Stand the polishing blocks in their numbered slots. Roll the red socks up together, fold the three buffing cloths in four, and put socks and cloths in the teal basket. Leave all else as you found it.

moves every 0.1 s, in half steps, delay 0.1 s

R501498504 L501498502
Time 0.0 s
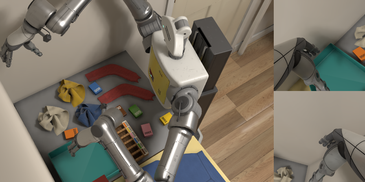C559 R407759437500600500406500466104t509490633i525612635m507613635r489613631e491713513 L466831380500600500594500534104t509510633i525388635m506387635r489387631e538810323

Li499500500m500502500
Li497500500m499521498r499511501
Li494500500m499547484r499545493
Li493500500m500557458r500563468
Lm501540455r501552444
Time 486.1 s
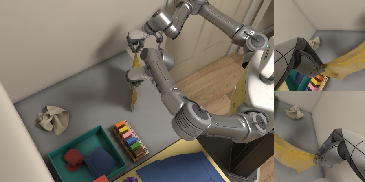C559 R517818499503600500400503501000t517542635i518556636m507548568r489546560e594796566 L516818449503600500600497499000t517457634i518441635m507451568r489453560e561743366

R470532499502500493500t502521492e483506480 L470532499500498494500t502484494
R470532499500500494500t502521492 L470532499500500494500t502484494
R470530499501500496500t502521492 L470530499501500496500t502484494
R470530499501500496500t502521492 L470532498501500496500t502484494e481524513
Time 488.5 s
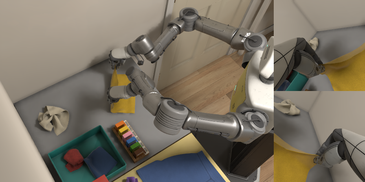C559 R493855500480598500402480501000t517542635i518556636m507548568r489546560e590822560 L493855449480598500598520499000t517457634i518441635m507451568r489453560e547760379

R544528498499500523500t502520493 L542528501499498523500t502484494
R542530499501500521500t502520493 L542528501499498522500t502484494
R540530499500500519500t502520493 L540528499498500520500t502484494
R540530499500500519500t502520493 L540530499500500519500t502484494
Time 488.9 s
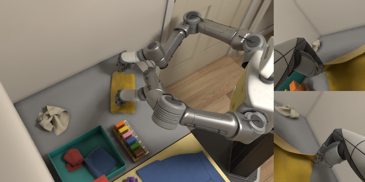C559 R499860499466594501406466501000t517542635i518556636m507548568r489546560e599833565 L499860449466594500594534500000t517457634i518441635m507451568r489453560e546762385

R534524499499500515500t502520493 L534526499499500515500t502484494
R525518500499500511500t502520493 L525518498499500511500t502484494
R515510499500500506500t502520493 L515508499500500506500t502484494
Rt502520493 Lt502484494
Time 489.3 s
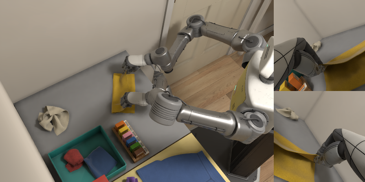C559 R506866499455589500411455501000t517543635i518557636m507548568r489546560e606843568 L506866449456590500590544499000t517457634i518441635m507451568r489453560e544767391

Rt502520493 Lt502484494
Rt502520493 Lt502484494
Rt502520493 Lt502484494
Rt502520493 Lt502484494
Rt502520492 Lt502484494
Rt502520492 Lt502484494
Rt502520492 Lt502484494
Rt502520493 Lt502484494
Rt502520493 Lt502484494
Rt502520493 Lt502484494
Rt502520492 Lt502484494
Rt502520492 Lt502484494
Rt502520492 Lt502484494
Rt502520493 Lt502484494
Rt502520493 Lt502484494
Rt502520493 Lt502484494
Rt502520492 Lt502484494
Rt502520492 Lt502484494
Rt502520492 Lt502484494
Rt502520493 Lt502484494
Rt502520493 Lt502484494
Rt502520493 Lt502484494
Rt502520492 Lt502484494
Rt502520492 Lt502484494
Rt502520492 Lt502484494
Rt502520493 L502500499t502484494
R506500500501500502500t502520493 L506502498501500502500t502484494
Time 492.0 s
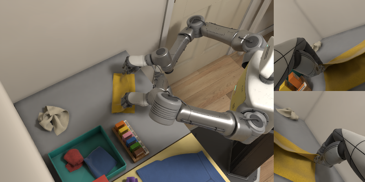C559 R506866499455589500411455501000t517543635i518557636m507548568r489546560e607844568 L506866449455589500589545500000t517457634i518441635m507451568r489453560e544768392

R511504501t502520493 L512506498499500504500t502484494
R516510499499500504500t502520492 L518510498499500504500t502484494
R521512499500500506500t502520492 L521512499500500506500t502484494
R523514499500498506500t502520492 L521512499500500506500t502484494
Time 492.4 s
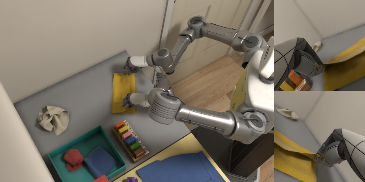C559 R508867499453588500412453501000t517543635i518557636m507548568r489546560e609845568 L508868449453588500588547500000t517457634i518441635m507451568r489453560e543769393

R521512499500498506500t502520493e517512507 L523514499500500506500t502484494
R521514499499500504500t502520493 L523514499500500506500t502484494
R521514499499500504500t502520493 L522516497t502484494
R521516499501500504500t502520492 L522516497501500504500t502484494
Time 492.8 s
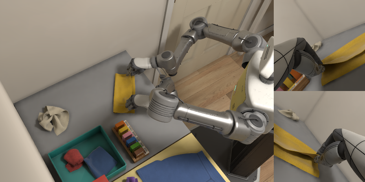C559 R512870499449586500414449500000t517543635i518557636m507548568r489546560e613849569 L512870449449586500586551499000t517457634i518441635m507451568r489453560e542773397

R519514500501500504500t502520492 L520514497501500504500t502484494
R515510499t502520492 L516510499499500504500t502484494
R511508501499500503500t502520493 L512508498t502484494
Rt502520493 Lt502484494
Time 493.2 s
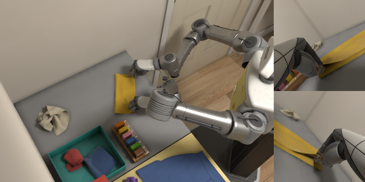C559 R515873500448585500415448500000t517543635i518557636m507548568r489546560e616852570 L516873448447585500585553499000t517457634i518441635m507451568r489453560e541777400

R504500499t502520493 L502500499t502484494
Rt502520492 Lt502484494
Rt502520492 Lt502484494
Rt502520492 Lt502484494
Rt502520493 Lt502484494
Rt502520493 Lt502484494
Rt502520493 Lt502484494
Rt502520492 Lt502484494
Rt502520492 Lt502484494
Rt502520492 Lt502484494
Rt502520493 Lt502484494
Rt502520493 L504498499t502484494
R504498499t502520493 L506498498t502484494
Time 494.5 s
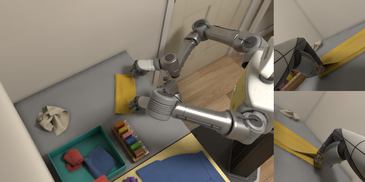C559 R516874500447585500415447500000t517543635i518557636m507548568r489546560e617853570 L516874449447585500585553499000t517457634i518441635m507451568r489453560e541777401

R506498498t502520492 Lt502484494
Rt502519493 L504498499t501485494
Rt501513495i502486495m500499503r500499503 Lt501490497i502510497m500501503r500502503
R499496498t500506498i500494498m500498508r500497507 L499498498t499499499i500502499m500501504r500501505
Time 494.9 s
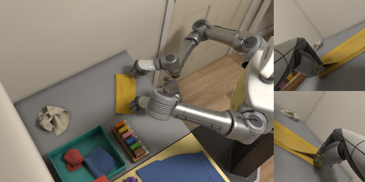C559 R516874500447585500415447500000t517543635i518557636m507548568r489546560e618853570 L517874449447585500585553499000t517457634i518441635m507451568r489453560e541777401

R497494499t500498499i499503499m500500509r500497508 L497496499t499505501i499496501m500501510r500503509
R496492499t500501499i499500499m500500507r500498507 L495494497m500501509r500501506
R494492500t500498499i500503499m500500505r500500505 L493492498t499508501i499493501r500501505
R493492498 L493492498t500503500i500498500r500501503
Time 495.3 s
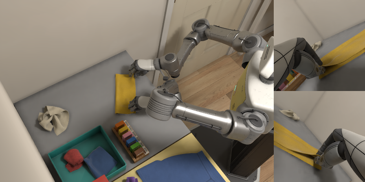C559 R516873500447585500415447500000t517542634i518559636m507547578r489543569e617853570 L516873448447585500585553499000t517461635i517437636m507453578r489456569e541777400

R493492498t499494500i499506500 L493492498t499504500i499496500m500500502r500501502
R493492498t499497500i499503500 L493494498t500501500i500499500m500500501
R493494498t499495500i499505500 L493494498t499504500i499496500
R496494499t499494500i499507500 L496494499t499506500i500494500
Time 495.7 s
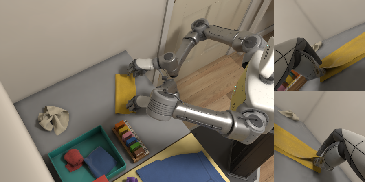C559 R514872500447585500415447500001t516538634i517563635m507547580r489543571e616852570 L514872448447585500585553499006t516465635i517434636m507453580r489457571e542776399

R506496498t498491500i499510500 L506496500t499509500i500491500
R516496499t498490500i499510500 L516498499
R525498500t499493500 L525498498
R530498501e511498509 L529498499
